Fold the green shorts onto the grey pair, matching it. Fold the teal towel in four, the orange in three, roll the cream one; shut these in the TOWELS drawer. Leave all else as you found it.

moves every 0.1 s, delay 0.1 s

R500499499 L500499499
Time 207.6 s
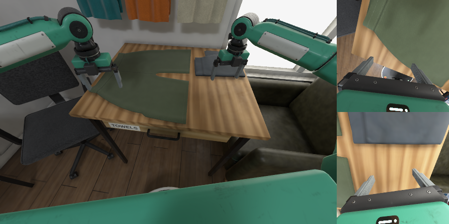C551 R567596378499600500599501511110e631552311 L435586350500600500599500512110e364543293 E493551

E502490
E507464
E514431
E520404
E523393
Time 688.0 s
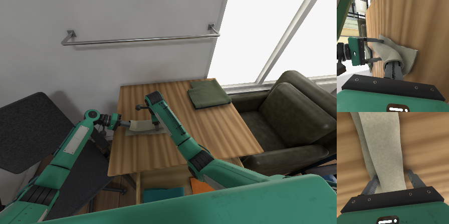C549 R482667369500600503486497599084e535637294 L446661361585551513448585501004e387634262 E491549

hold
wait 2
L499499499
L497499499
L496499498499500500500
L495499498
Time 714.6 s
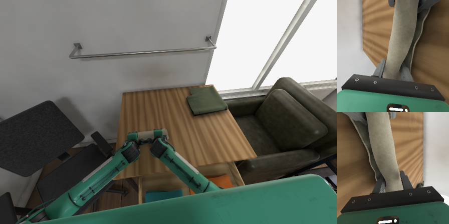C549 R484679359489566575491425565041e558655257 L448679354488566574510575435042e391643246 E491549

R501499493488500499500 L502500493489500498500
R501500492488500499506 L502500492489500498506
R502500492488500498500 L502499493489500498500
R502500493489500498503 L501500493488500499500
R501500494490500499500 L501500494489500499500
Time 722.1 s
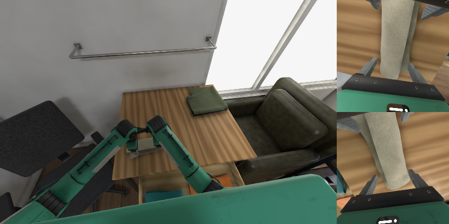C549 R485676344498599515486485598090e543651269 L452676337499599514514514402090e395639260 E491549

R500506503495500499500 L501505502495500500500
R500509502494500499500 L501509500494500499500
R500510500494500499500 L501510500494500499500
R500509500494500499500 L501510499494500499500
R500507500494500499497 L500508499494500499497
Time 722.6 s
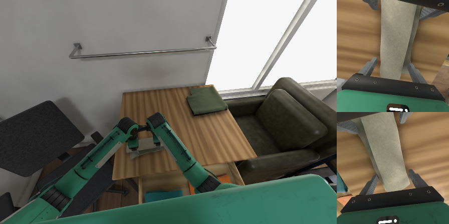C549 R485681345500600504486496599090e540649273 L452681338500600504514504401090e397639263 E491549

R501504499495500500500 L500504499495500499500
R501502498497500500497 L501501500497500500497
R501500499497500500500 L501500499497500500500
R501499499497500500497 L501499499497500500497
R501499499497500499500 L500499500497500500500
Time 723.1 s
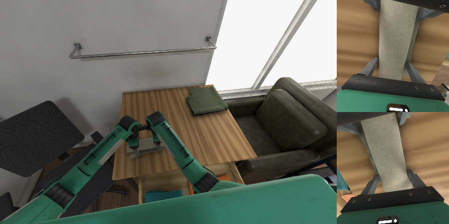C549 R485683346500600496486504599081e539648275 L452683338501600496514496401081e399639265 E491549

R501500499498500499497e501498507 L500500499497500500497
R501500499498500500500e502498507 L501500499497500499500
R501500498497500500497 L501499499498500499497
R501499498497500500500 L501499500498500500500
R501499498497500500497 L501500500498500500497
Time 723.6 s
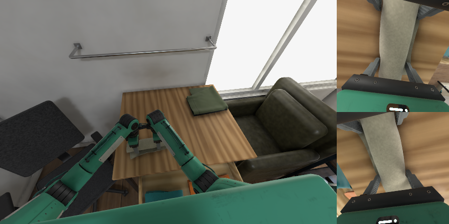C549 R485683345501600491486509599075e538647277 L452683338502600491514491401075e400638267 E491549

R501500499498500500500 L501499500498500500500
R501500499498500499497 L500499499497500500497
R501499499498500499500
R500499499498500500497 L500500499498500500497
hold
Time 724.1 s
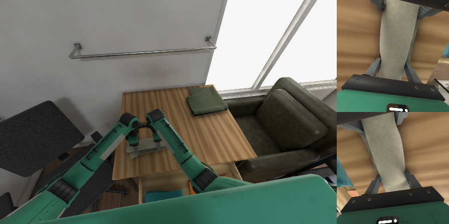C549 R485683345502599487486513598066e538646278 L452683339502599487514487402066e401638268 E491549

R501500499500500500497 L501499500500500500497
R501499499500500500500
R501499499500500500497 L501499499500500500497
hold
R501500499500500500497 L501499499500500500497
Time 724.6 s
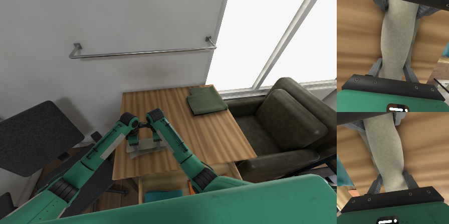C549 R485683345502599487486514598061e538646279 L452683339502599486514486402061e401638268 E491549

hold
R501499499500500500497 L501499499500500500497
hold
R500499499500500500497 L500499499500500500497
hold
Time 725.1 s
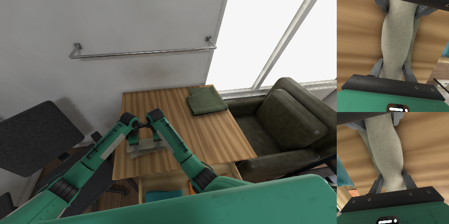C549 R485683345502599486486514598052e538646279 L452683339502599486514486402052e401638268 E491549

R500499499500500500497 L501499499500500500497
hold
R501499499500500500497 L501499499500500500497
hold
R501500500500500500497 L500499499500500500497
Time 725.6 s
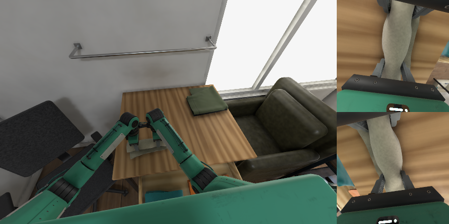C549 R485683345502599486486514598047e537646279 L452683339503599486514486402046e401638268 E491549

hold
R501499499500500500497 L501500500500500500497
hold
R501499499500500501497 L501499499500500500497
hold
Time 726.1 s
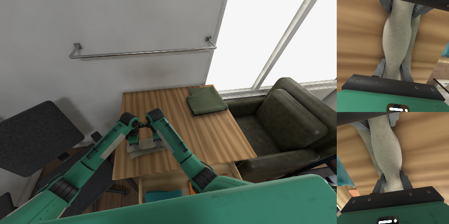C549 R485683345502599486486514598039e537646279 L452683339503599486514486402038e401638269 E491549

R501500499500500500497 L500499499500500500497
hold
R500499499500500500497 L501499499501500500497
L501499499
R501499499500500500497 L500500499500501501497
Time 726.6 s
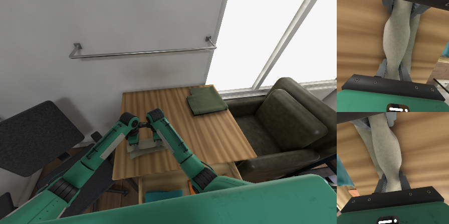C549 R485683345502599486486514598034e537646279 L452683339503599486514486402033e401638268 E491549

hold
R501500500501500500497 L501499499500500500497
hold
R501499499500500500497 L501499499500500500497
hold
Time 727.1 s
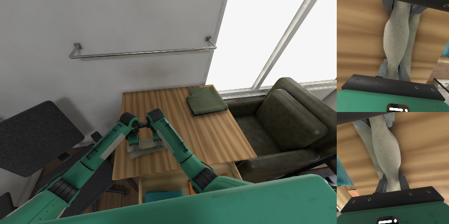C549 R485683345502599487486513598030e538646279 L452683339503599486514486402027e401638268 E491549

L500500499500500500497
hold
L500500499500500500497
hold
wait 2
L501499499
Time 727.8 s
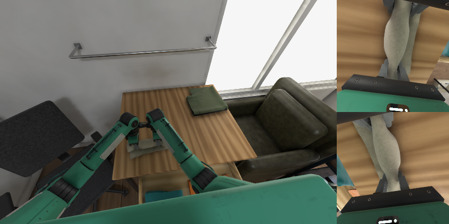C549 R485683345502599486486514598030e538646279 L452683339503599486514486402025e401638268 E491549

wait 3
R501496499501500500500 L501497499501500501500
R502493499502500500500 L501494499502500501500
R502490498503500500497 L501490500503500501497
R503488497503500501500 L501488500503500501500
R503487497503501501497 L502487500503500501497
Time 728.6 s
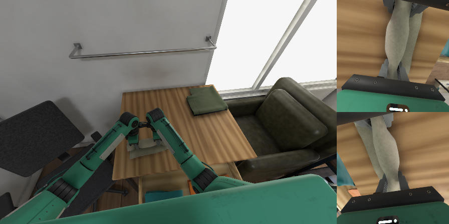C549 R485680344502599490485511598028e539647278 L452680339502599489514489402023e400638268 E491549

R504486498503501500500 L502486499503500501500
R504486498503500500500 L502486499503500500500e501501500
R504486498503500500500 L502486499503500500500
R505487497503500500500 L504487498503500501500
R507486497503500501500e509501501 L506486498503500501500
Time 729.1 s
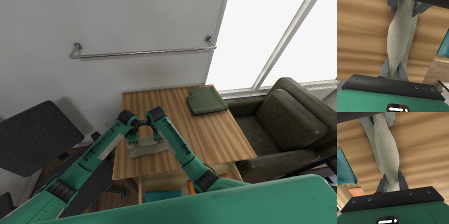C549 R486673344501600495486505599027e540648277 L453673339501600495514495401022e400638268 E491549

R510486497503500501500e529498516 L509487497503500501500e497495506
R512486496503500500500e538496523 L511486496503500501500e492490510
R514487497503500500500e537494522 L512486496503500501500e491488512
R514487496503500501500e532494518 L513485496503500500500e492488513
R513486496e529494516 L513486495503500500500e492487513
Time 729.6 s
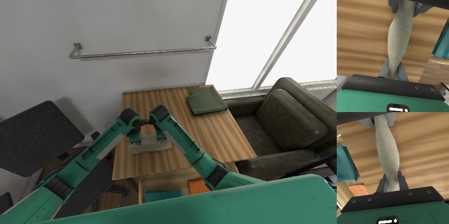C549 R492666342500600501486499599027e557646285 L458666337499600501514501401022e396633272 E491549

R513487495502500500500e525493514 L512487495503500500500e493487514
R512488497503500500500e522494511 L511488496502500500500e493486514
R511489497503500501500e519495508 L510489496502500500497e494487514
R509491497e514496506 L509491496502500501500e498491510
R507492498501500500500e509497504 L507492497502500500500
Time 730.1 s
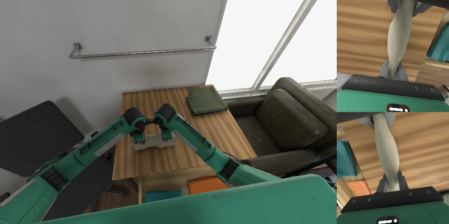C549 R497660340499600506486494599027e568643289 L464660335499600506514506401021e393627279 E491549

R505495499e505498503 L504495498
R502498499501500500500
hold
hold
hold
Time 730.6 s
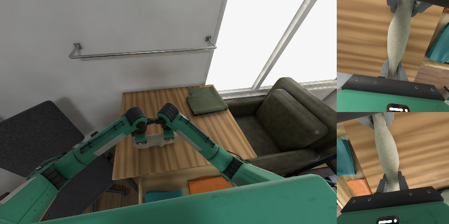C549 R499659340499600507486493599027e569643290 L466659335499600507514507401021e394627279 E491549

hold
hold
hold
B496500500
B486498500
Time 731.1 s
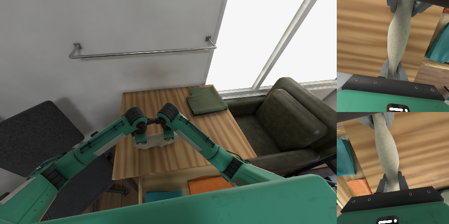C549 R499659340499600507486493599027e569643290 L466659335499600507514507401021e394627279 E491549

B471496500
R502497495 L501497496501500501500 B457495500
B447494500
B442494500
B442494500
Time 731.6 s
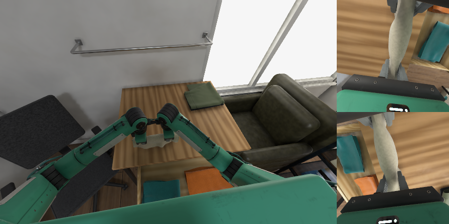C549 R499658339499600507486493599027e570643286 L466659335499600507514507401021e394627276 E491549

B448494500
B458495500
B470496500
B486498500
hold
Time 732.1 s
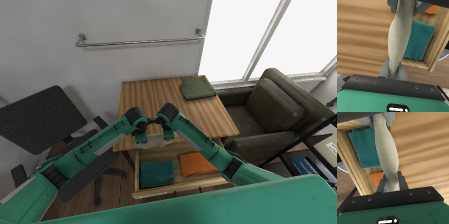C549 R499658341499600507486493599027e569643291 L465659336499600507514507401021e393627281 E491549

hold
hold
hold
hold
hold
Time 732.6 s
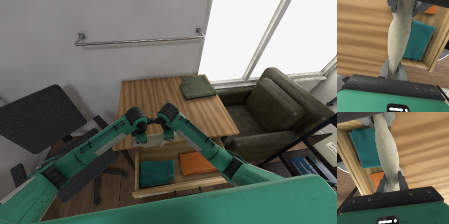C549 R499659340499600507486493599027e569643289 L466659335499600507514507401021e394627279 E491549

hold
hold
R500499499
hold
hold
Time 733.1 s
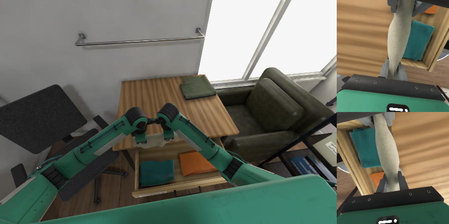C549 R499659340499600507486493599027e569643290 L466659335499600507514507401021e394627279 E491549

hold
hold
hold
hold
hold
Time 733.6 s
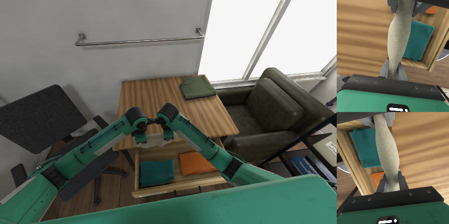C549 R499659340499600507486493599027e569643290 L465659335499600507514507401021e394627279 E491549

hold
hold
hold
hold
hold
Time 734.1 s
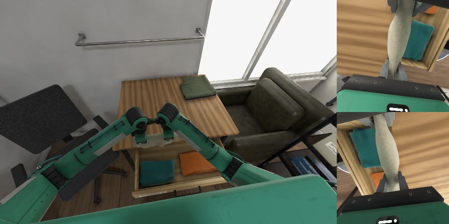C549 R499659340499600507486493599027e569643290 L465659335499600507514507401021e394627279 E491549

hold
hold
hold
hold
hold
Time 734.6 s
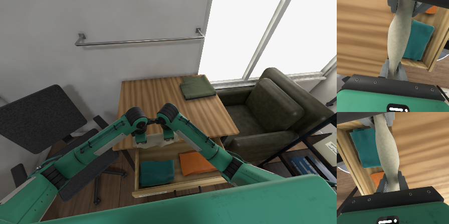C549 R499659340499600507486493599027e569643290 L465659335499600507514507401021e394627279 E491549

hold
hold
hold
hold
hold
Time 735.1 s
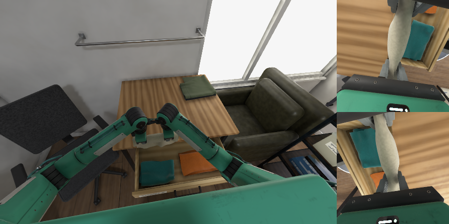C549 R499659340499600507486493599027e569643290 L465659335499600507514507401021e394627279 E491549

hold
hold
hold
hold
hold
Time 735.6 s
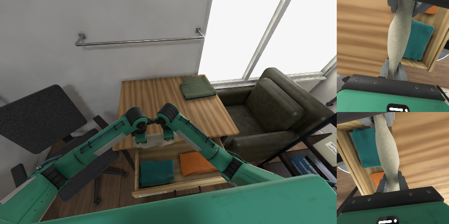C549 R499659340499600507486493599027e569643290 L465659335499600507514507401021e394627279 E491549

hold
hold
R501501496e504499501 L501501496
R502503493e508498501 L502503493
R503504491e511498501 L502504490
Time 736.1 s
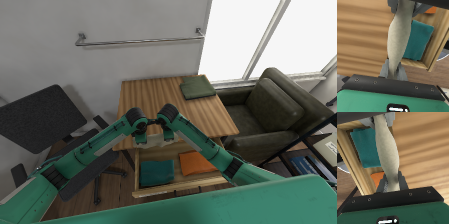C549 R499660338499600507486493599027e571643290 L466660334499600507514507401021e394628278 E491549

R503505489501500500500e512499500 L503504488501500500500
R503507487e514497501 L503506487
R503508487e517495504 L503508486
R503508487e518494505 L503508486
R503509487e517494504 L503508486501500500500
